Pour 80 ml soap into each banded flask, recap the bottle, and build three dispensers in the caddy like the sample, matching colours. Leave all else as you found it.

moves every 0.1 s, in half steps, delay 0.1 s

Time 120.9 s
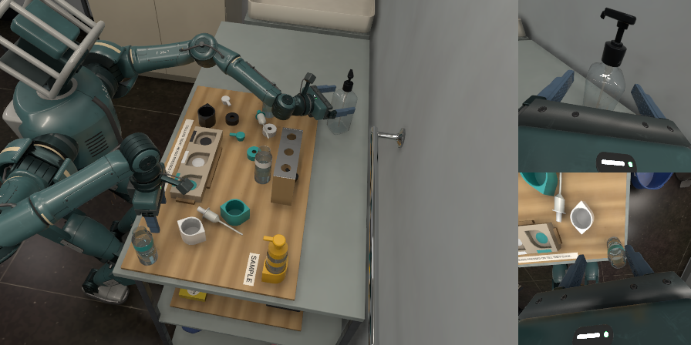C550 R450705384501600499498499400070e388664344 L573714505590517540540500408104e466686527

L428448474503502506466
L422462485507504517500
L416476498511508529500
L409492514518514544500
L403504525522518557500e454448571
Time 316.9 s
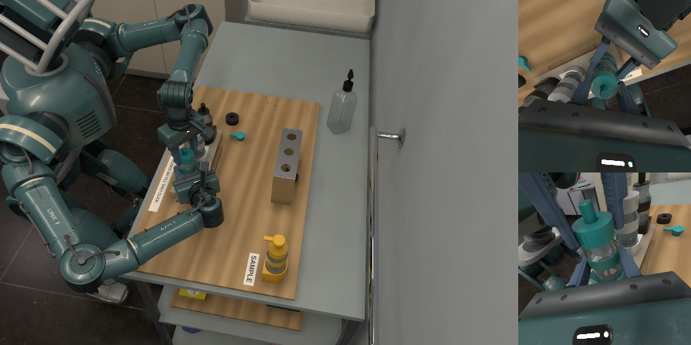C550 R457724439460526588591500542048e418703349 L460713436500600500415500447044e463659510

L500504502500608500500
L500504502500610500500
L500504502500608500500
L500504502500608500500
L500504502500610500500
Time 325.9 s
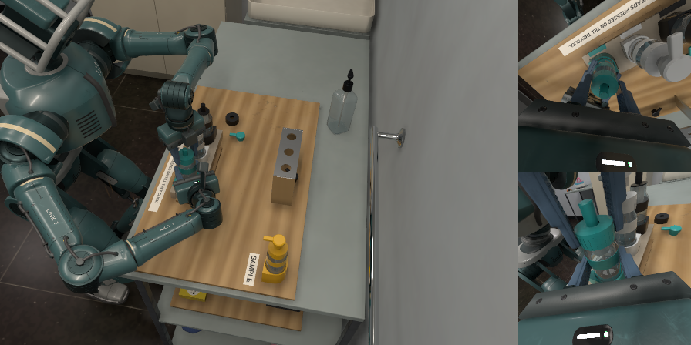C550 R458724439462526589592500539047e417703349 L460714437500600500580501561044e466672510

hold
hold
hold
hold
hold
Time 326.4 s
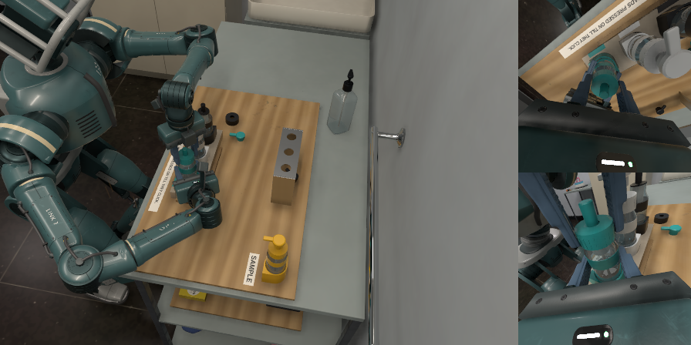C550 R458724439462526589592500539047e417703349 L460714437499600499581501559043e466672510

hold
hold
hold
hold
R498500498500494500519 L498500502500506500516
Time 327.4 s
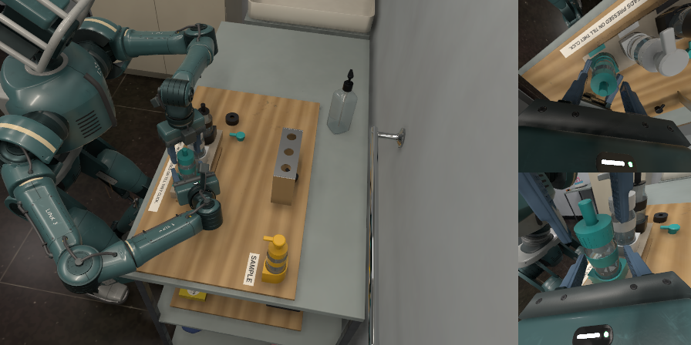C550 R459723436462526589592500540066e416702348 L460710437499600499581501559059e466669510

R523480433493500495503 L503432504500492500486e484442503
R506476430478498488500 L508448513500474500500e486450515
R488472431460496479500 L517472526500456500500e489458528
R476470433449496474500 L522488533500442500500
R473470430445496473500 L522496535500436500500
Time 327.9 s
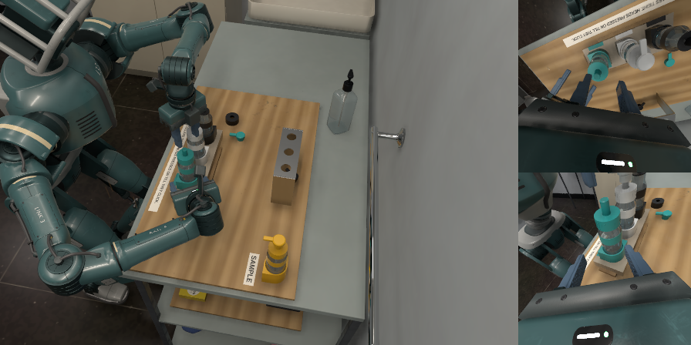C550 R459716418466554577591498541069e410690342 L464699441500600499559501581045e462656515

R473468428442496472500 L524500534500434500500
R473466430442496472500 L524500534500434500500
R471464428442496472500 L524500534502432502500
R473464428443494474500 L524500534502434502500
R473462426443494474500e470458493 L524500534500434500500e494488534
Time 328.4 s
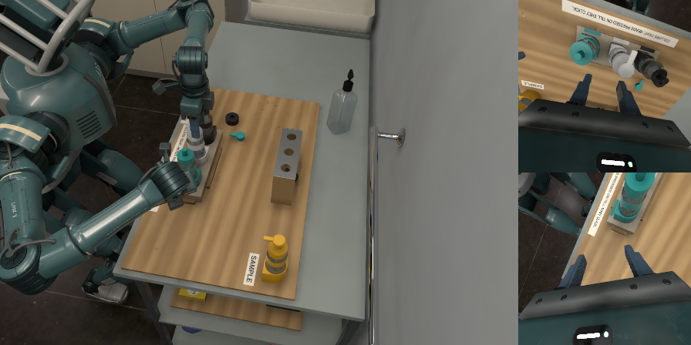C550 R452707398485592535589497546069e401676337 L470699451499600500500500600045e462655524

R475462429445494475500e471462495 L524500534500434498500e492486534
R480468443456496481500 L525500536502434500500e493490532
R487478460469496487500 L525500536500434500500e493492532
R493490481483498493500 L524500534500434500500
R497496494 L524500534500434500500
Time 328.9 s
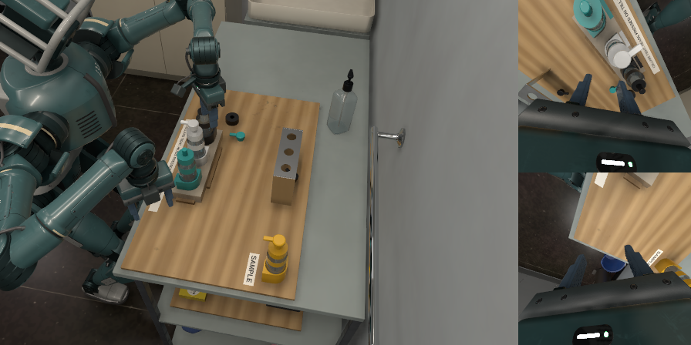C550 R447700385500600500587500550069e395670336 L477699460500600499442501581045e460652533

L524500534502434500500
L524504534502434500500
L524510534500434500500
L524520532500434500500
L522530531500434500500e494500523
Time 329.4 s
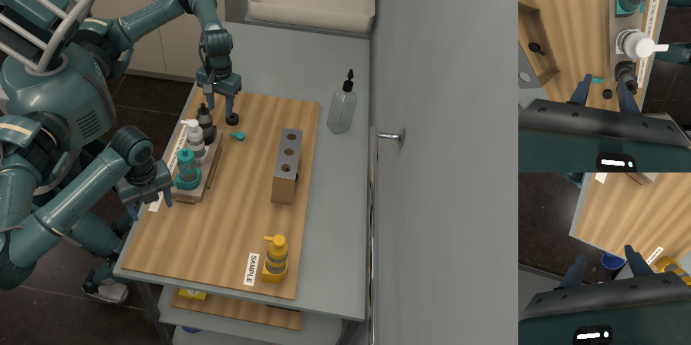C550 R447700385500600500587500550069e395670336 L483701470500600499405500532045e459652540

L522538531500432500500
L521544529502432500500
L521550529502434500500e504526522
L521554529500434500500e504526522
R500500500 L521554529500434498500
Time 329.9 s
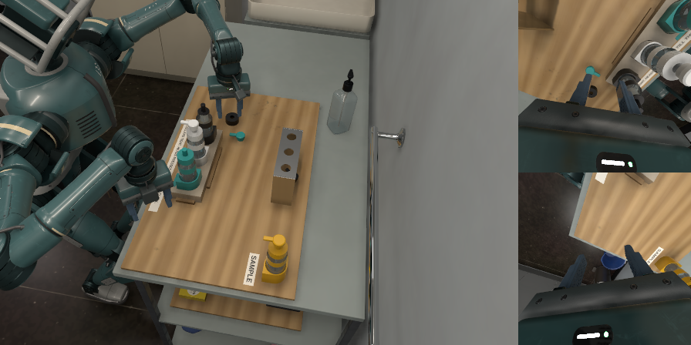C550 R447700385500600500587500550069e395670336 L489713478500600500405500470045e458656546

L519554529500434500500
L519552529500434500500
L521552529500434500500
L521550527502436500500
L516540522502448500500
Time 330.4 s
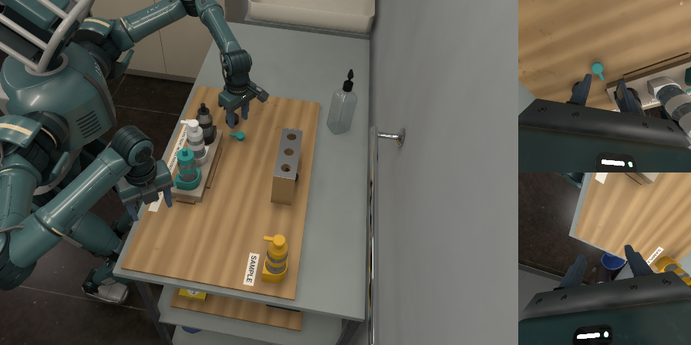C550 R447700385500600500587500550069e395670336 L494728486500600500440500420045e459661550

L511528514500464498500
L506516509500480498500
hold
hold
hold
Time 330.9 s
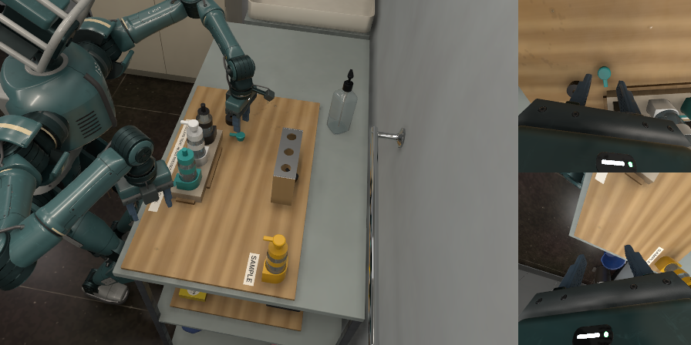C550 R447700385500600500587500550069e395670336 L495732488500600500454500411045e459663551

hold
hold
hold
hold
hold
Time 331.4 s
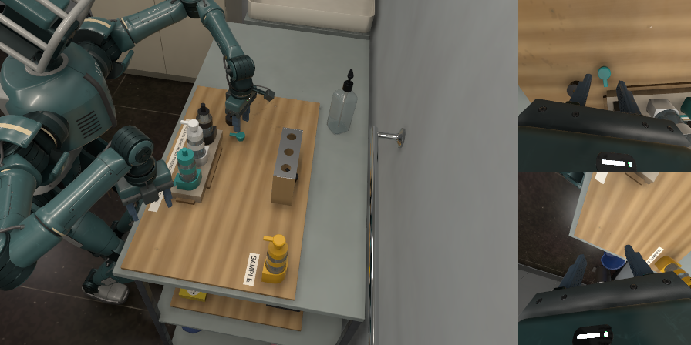C550 R447700385500600500587500550069e395670336 L495732488500600500454500411045e459663551

hold
hold
hold
hold
hold
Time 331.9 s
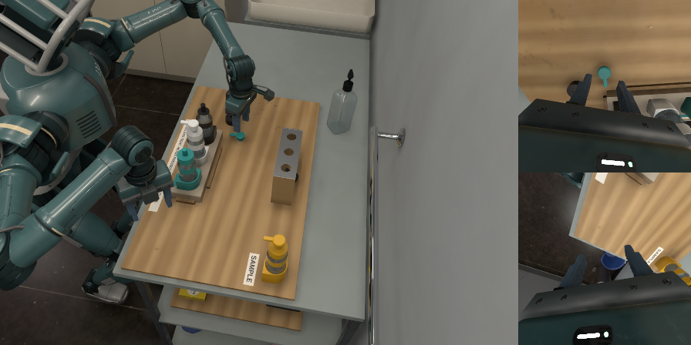C550 R447700385500600500587500550069e395670336 L495732488500600500454500411045e459663551

hold
L500512500
L498528502
L496546503
L496556503e506520499
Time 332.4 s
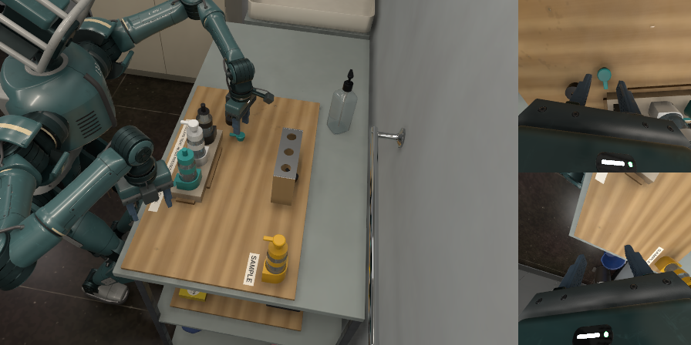C550 R447700385500600500587500550069e395670336 L495737488500600500454500411045e459665551

L496552503e506516497
L498540500e505512495
L500526500
L500516500
L500508500
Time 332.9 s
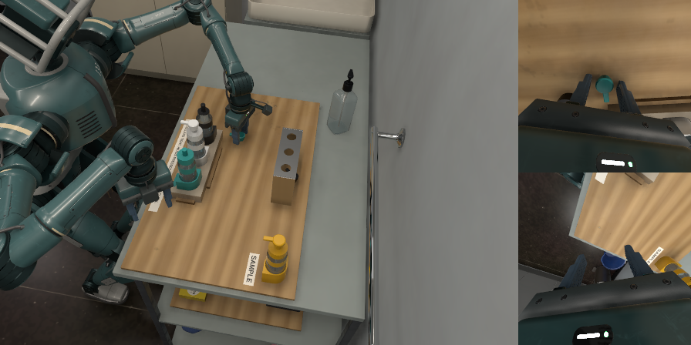C550 R447700385500600500587500550069e395670336 L494747488500600500454500411045e461668551

hold
L500500500
L500500500500502502460
L500500500500502502460
L500500500500500500460
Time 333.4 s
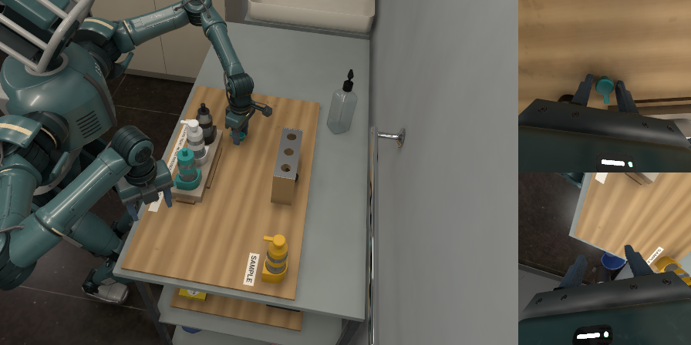C550 R447700385500600500587500550069e395670336 L494747488499600500453500412032e461669550

hold
hold
hold
L500498500
L500484500
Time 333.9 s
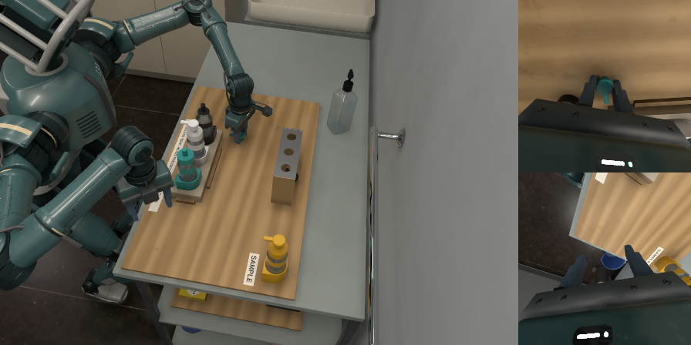C550 R447700385500600500587500550069e395670336 L494747488500600500453500411028e461669550

L500466500
L495442495
L489422486
L484408476
L478404467500502500500
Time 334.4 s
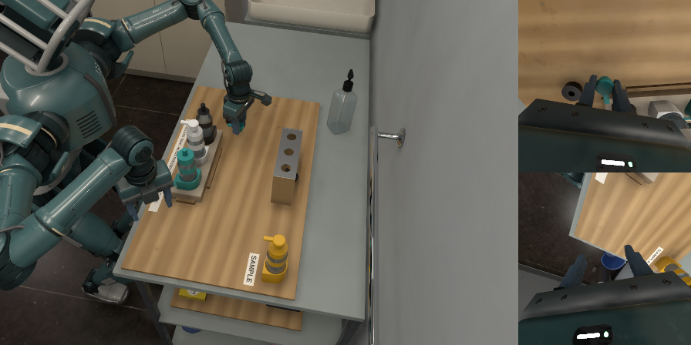C550 R447700385500600500587500550069e395670336 L493730485500600500454500411028e459661550

L473400464
L473400464500502502500e488450476
L475402464
L473406460
L467422451500502500500
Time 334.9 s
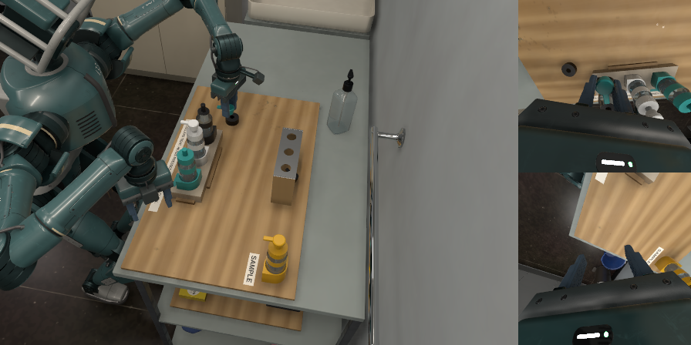C550 R447700385500600500587500550069e395670336 L486704475500600500453500412028e456649543

L461442442
L451464429500502500500
L445484420
L442500415500502500500e498480431
L442510411e497484425
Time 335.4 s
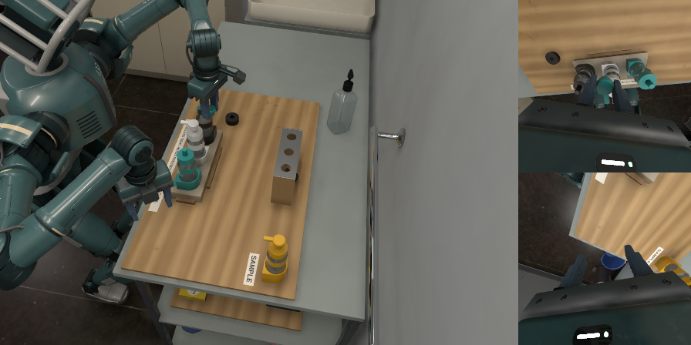C550 R447700385500600500587500550069e395670336 L473695456500600501451500413028e455642528

L442520413500502500500e497494425
L445526418e497500427
L458524436498502500500e496502444
L472516458
L486508480
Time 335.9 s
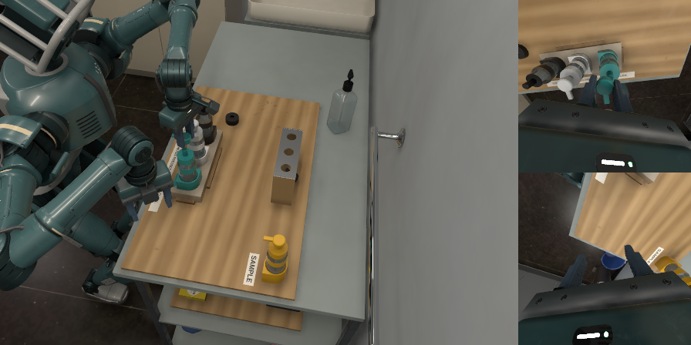C550 R447700385500600500587500550069e395670336 L460700437500600500450500414028e454641511

hold
hold
hold
hold
hold
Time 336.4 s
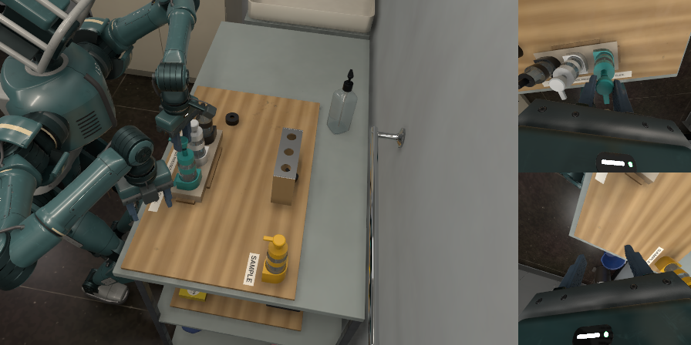C550 R447700385500600500587500550069e395670336 L460700436500600500450500414028e454641510

hold
hold
hold
hold
hold
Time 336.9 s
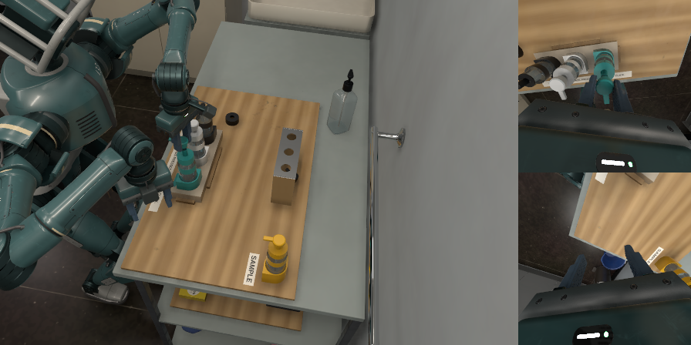C550 R447700385500600500587500550069e395670336 L460700436500600500450500414028e454641510

hold
hold
hold
hold
hold
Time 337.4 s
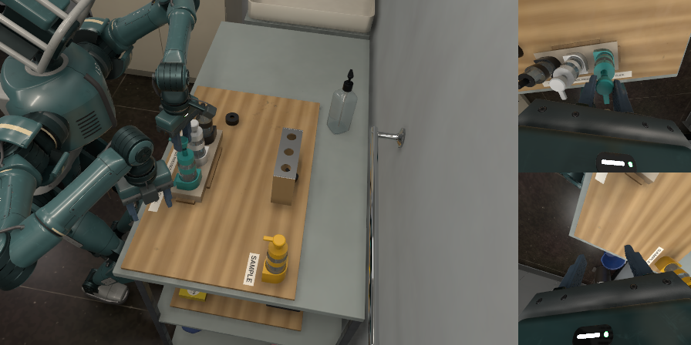C550 R447700385500600500587500550069e395670336 L460700436500600500450500414028e454641510

hold
hold
hold
hold
hold
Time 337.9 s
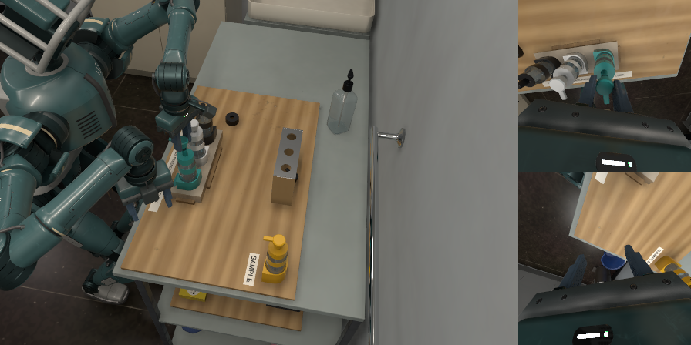C550 R447700385500600500587500550069e395670336 L460700436500600500450500414028e454641510

hold
hold
hold
hold
hold
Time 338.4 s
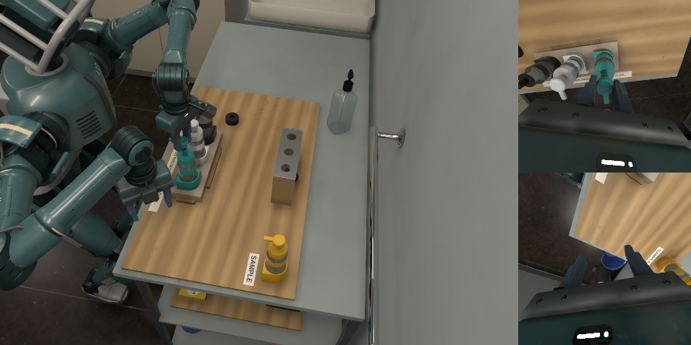C550 R447700385500600500587500550069e395670336 L460700436500600500450500414028e454641510

hold
hold
hold
hold
hold
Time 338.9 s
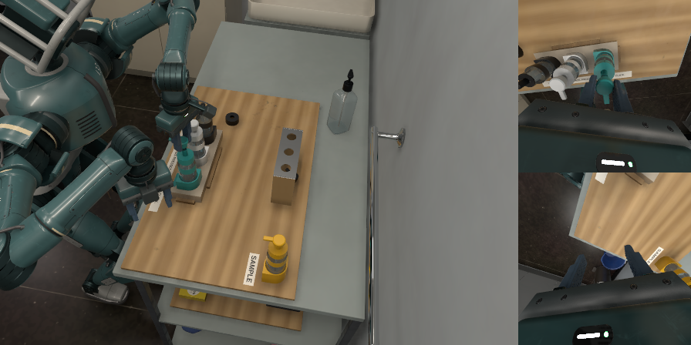C550 R447700385500600500587500550069e395670336 L460700436500600500450500414028e454641510

hold
hold
hold
hold
hold
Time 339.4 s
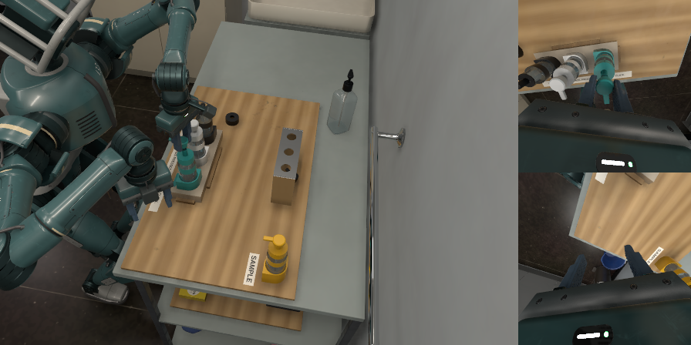C550 R447700385500600500587500550069e395670336 L460700436500600500450500414028e454641510

hold
hold
hold
hold
hold
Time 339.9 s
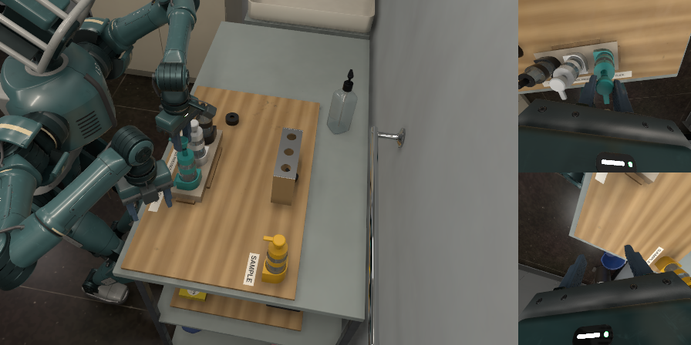C550 R447700385500600500587500550069e395670336 L460700436500600500450500414028e454641510

hold
hold
hold
hold
hold
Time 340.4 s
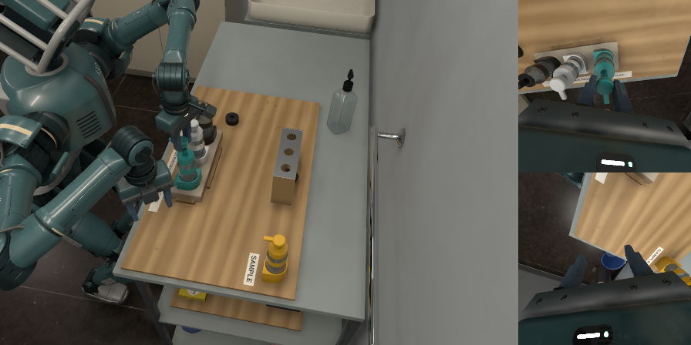C550 R447700385500600500587500550069e395670336 L460700436500600500450500414028e454641510

hold
hold
hold
hold
hold
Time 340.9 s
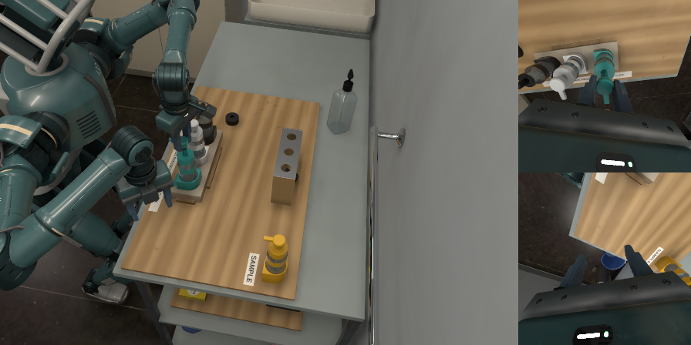C550 R447700385500600500587500550069e395670336 L460700436500600500450500414028e454641510

hold
hold
hold
hold
hold
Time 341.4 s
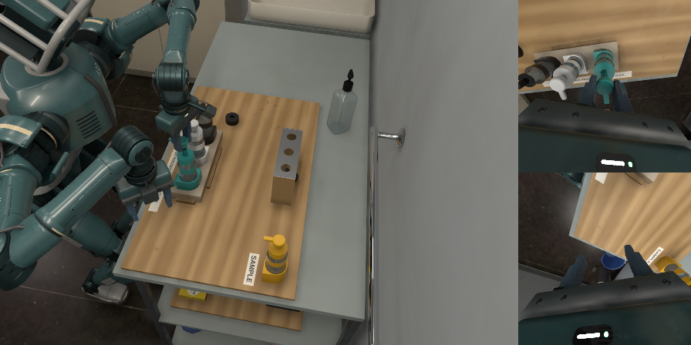C550 R447700385500600500587500550069e395670336 L460700436500600500450500414028e454641510

hold
hold
hold
hold
hold
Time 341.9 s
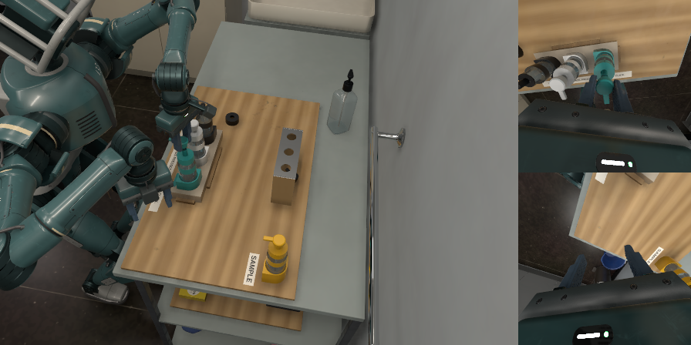C550 R447700385500600500587500550069e395670336 L460700436500600500450500414028e454641510

hold
hold
hold
hold
hold
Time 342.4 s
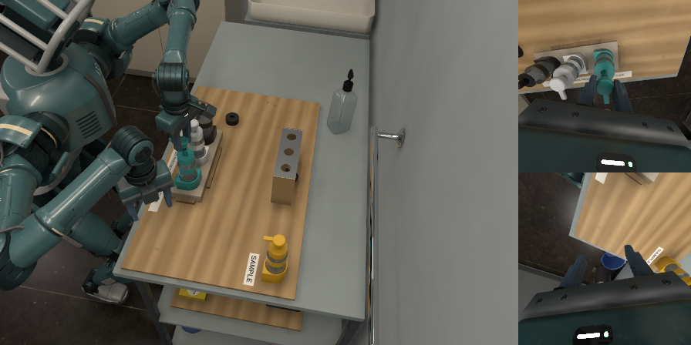C550 R447700385500600500587500550069e395670336 L460700436500600500450500414028e454641510

hold
hold
hold
hold
hold
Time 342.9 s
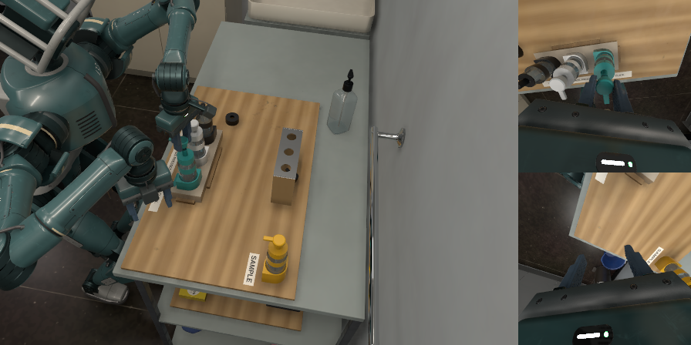C550 R447700385500600500587500550069e395670336 L460700436500600500450500414028e454641510

hold
hold
hold
hold
hold
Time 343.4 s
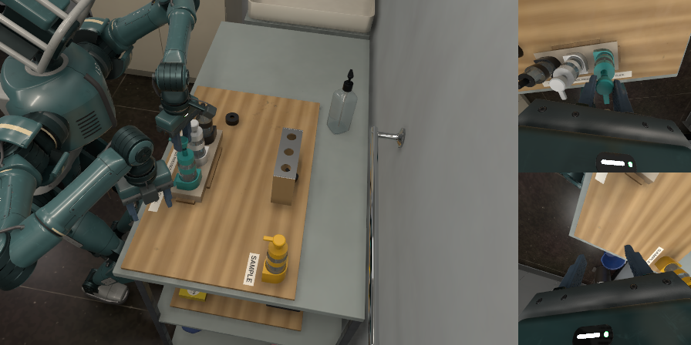C550 R447700385500600500587500550069e395670336 L460700436500600500450500414028e454641510

hold
hold
hold
L500502500
L500504500
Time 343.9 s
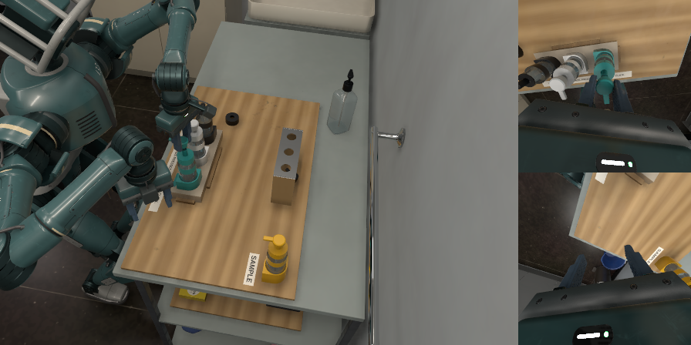C550 R447700385500600500587500550069e395670336 L460700436500600500450500414028e454641510

L502508500500502502500
L502514500
L502520502
L502520500
L502518500
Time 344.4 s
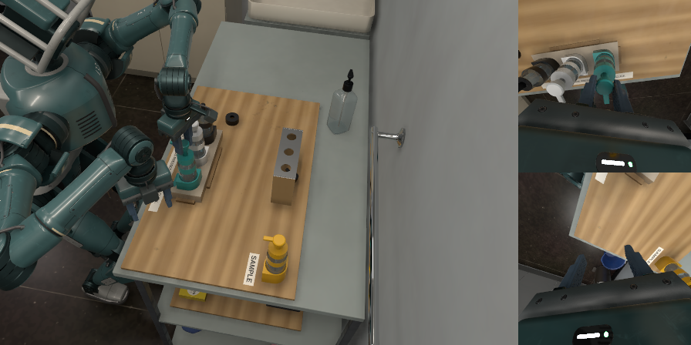C550 R447700385500600500587500550069e395670336 L460704436499600500449500414028e455643510

L500518500
L500518502
L500520502
L500518500
L500510500
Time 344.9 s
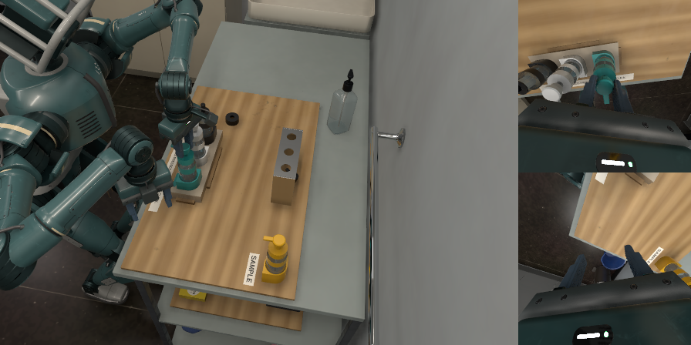C550 R447700385500600500587500550069e395670336 L460706436500600500449499414028e456644510

L500504500
L500498500
L500492500
L500490500
hold
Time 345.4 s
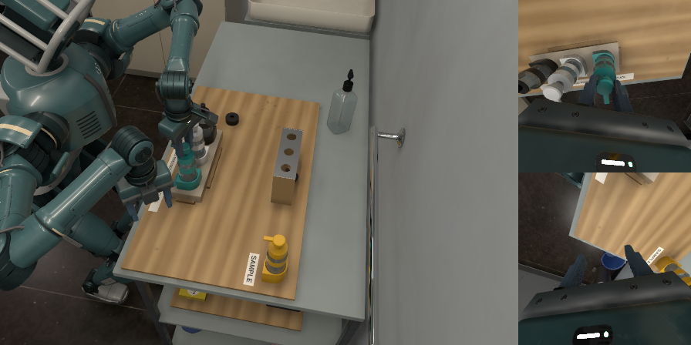C550 R447700385500600500587500550069e395670336 L460705436499600500449500414028e455644510

hold
hold
hold
hold
hold
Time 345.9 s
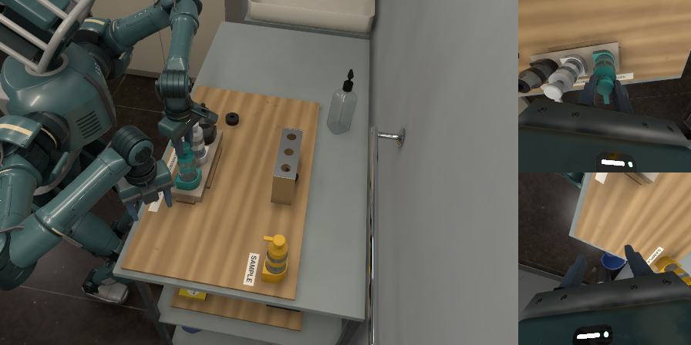C550 R447700385500600500587500550069e395670336 L460705436499600500449500414028e455644510

hold
hold
hold
hold
hold
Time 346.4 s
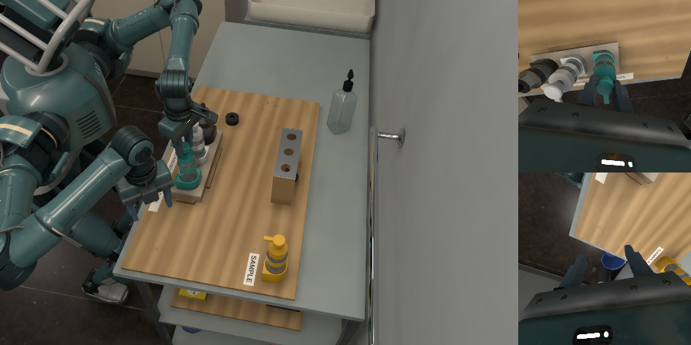C550 R447700385500600500587500550069e395670336 L460705436499600500449500414028e455644510

hold
hold
hold
hold
hold
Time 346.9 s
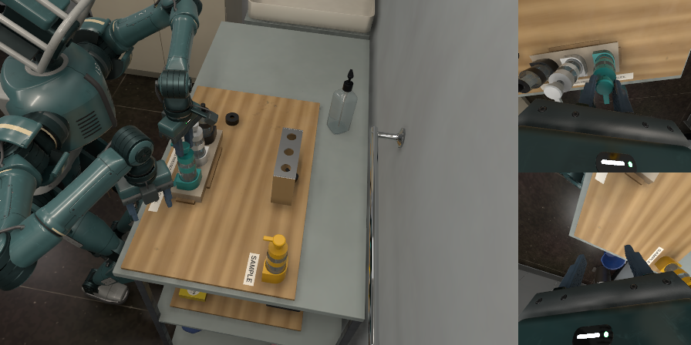C550 R447700385500600500587500550069e395670336 L460705436499600500449500414028e455644510

hold
hold
hold
hold
hold
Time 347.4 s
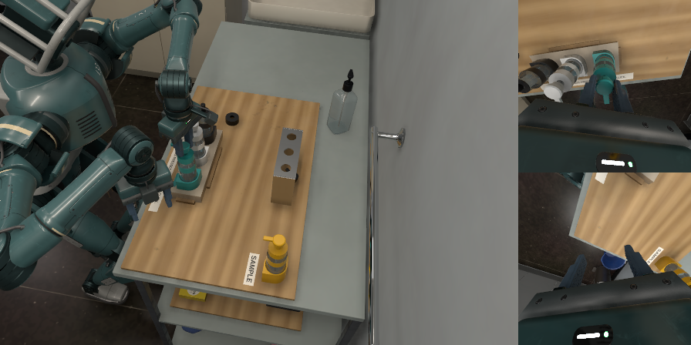C550 R447700385500600500587500550069e395670336 L460705436499600500449500414028e455644510

hold
hold
hold
hold
hold
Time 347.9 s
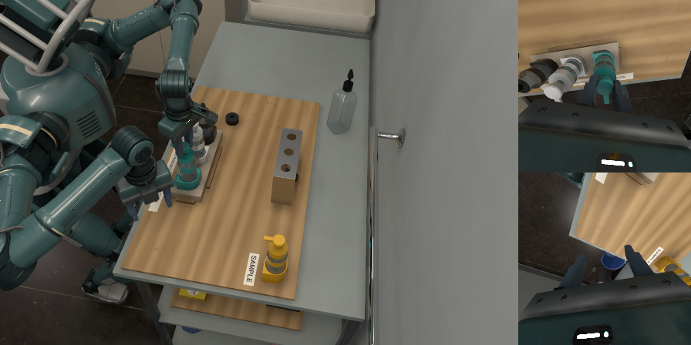C550 R447700385500600500587500550069e395670336 L460705436499600500449500414028e455644510

hold
hold
hold
hold
hold
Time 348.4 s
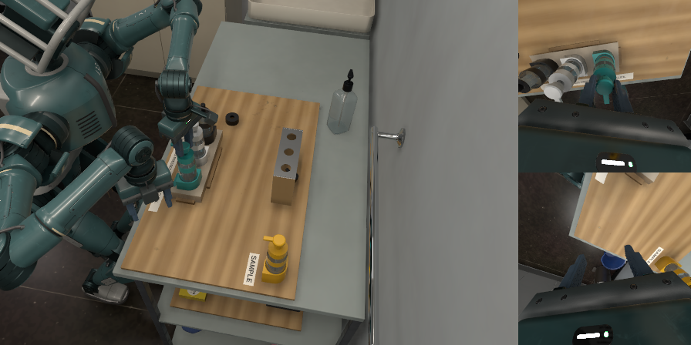C550 R447700385500600500587500550069e395670336 L460705436499600500449500414028e455644510

hold
hold
hold
hold
hold
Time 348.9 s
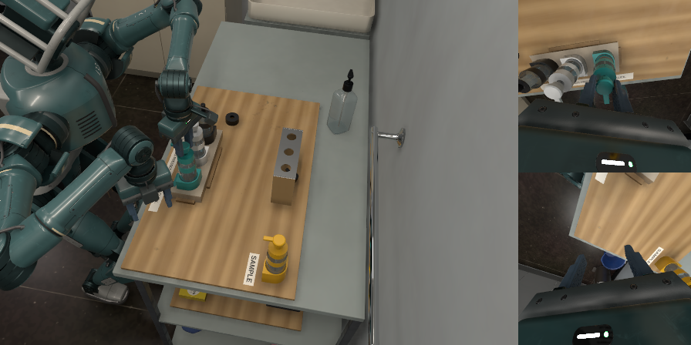C550 R447700385500600500587500550069e395670336 L460705436499600500449500414028e455644510

hold
hold
hold
hold
hold
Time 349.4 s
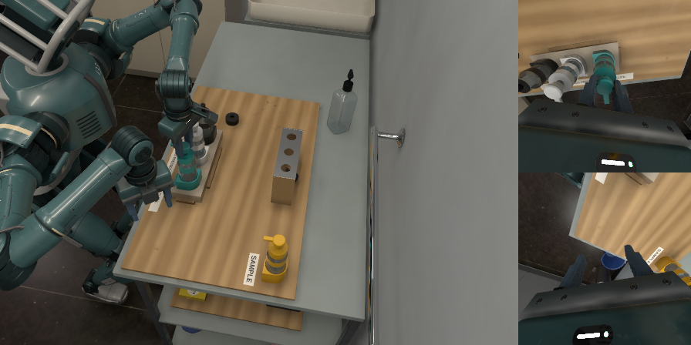C550 R447700385500600500587500550069e395670336 L460705436499600500449500414028e455644510

hold
hold
hold
hold
hold
